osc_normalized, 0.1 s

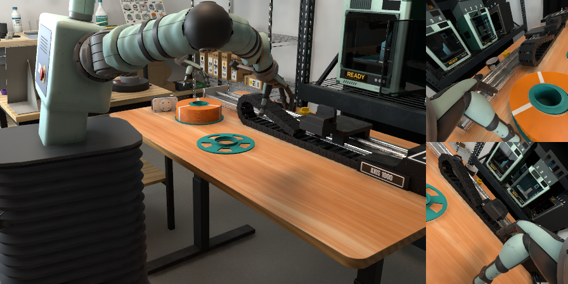R 516 -297 933, -1 0 -100, 98 18 -1, 81, tips 13 -11 103, 17 87 105, 3 90 105. L 596 406 852, -11 -35 -93, -97 26 2, 81, tips 13 11 103, 18 -85 105, 3 -90 105. Base. Camera -171 -1286 1273, 42 84 -34, 89 -45 0

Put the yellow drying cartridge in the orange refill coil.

[0.000, 0.000, 0.000, 0.000, 0.000, 0.000, -1.00, 0.000, 0.000, 0.000, 0.000, 0.000, 0.000, 0.000, 0.000, 0.000, -0.050, -0.035, 0.024, 0.026, -0.008, 0.014, -1.00, 0.000, 0.000, 0.000, 0.000, 0.000, 0.000, 0.000, 0.000, 0.000, 0.000, 0.000, 0.000]
